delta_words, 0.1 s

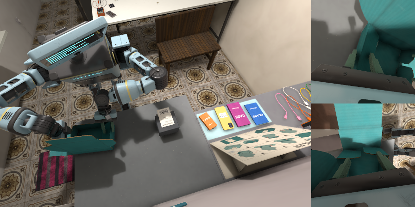R -510 783 231, 0 100 3, -28 -2 96, 77. L -303 792 273, -4 84 -55, -96 -18 -21, 37. Base. Camera 862, -4 87 49, 100 4 0

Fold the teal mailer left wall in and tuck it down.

R down 13 away 1 tipaway 1 ccw 1 open 1 L right 5 down 22 near 6 tipnear 4 ccw 1 tipright 9 close 10 B500500500
